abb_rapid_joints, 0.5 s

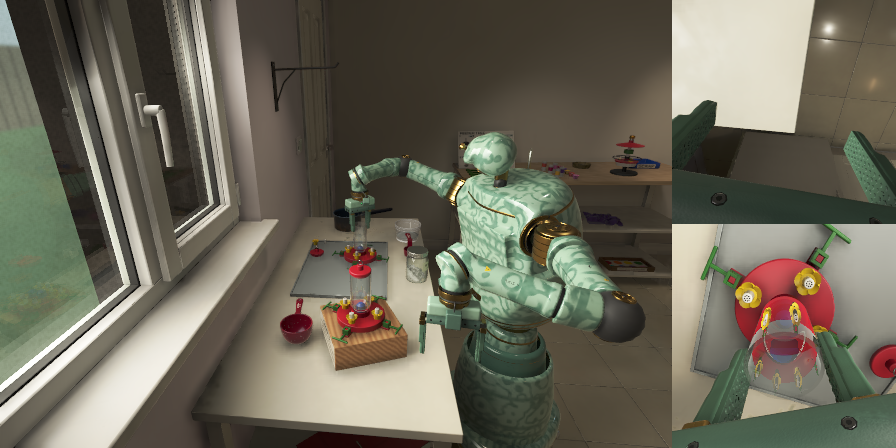R joints 129 69 -109 110 137 -112 151, 472 -362 949, 0 -1 -100, 97 26 0, 56. L joints 100 73 -76 117 131 -127 151, 458 382 934, 6 11 -99, -90 44 -1, 110. Torso joints 214. Base. Camera 826 1015 1525, -17 -91 -37, -98 20 -4
T_ROB_R: MoveAbsJ [129.2,69.1,-108.8,109.9,136.7,-112.4,151.4], vmax, fine, tool0;
T_ROB_R: g_MoveTo 55.9;
T_ROB_L: MoveAbsJ [99.7,73.3,-75.8,117.0,131.5,-127.1,151.3], vmax, fine, tool0;
T_ROB_L: g_MoveTo 109.6;
Set_torso [214.5];
Set_base [0.0,0.0,0.0];

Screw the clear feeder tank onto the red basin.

T_ROB_R: MoveAbsJ [129.9,69.9,-109.2,110.6,136.6,-112.0,155.5], vmax, fine, tool0;
T_ROB_R: g_MoveTo 77.9;
T_ROB_L: MoveAbsJ [100.1,73.3,-75.8,117.1,131.9,-127.4,151.6], vmax, fine, tool0;
Set_torso [213.5];
Set_base [-0.1,0.0,0.0];
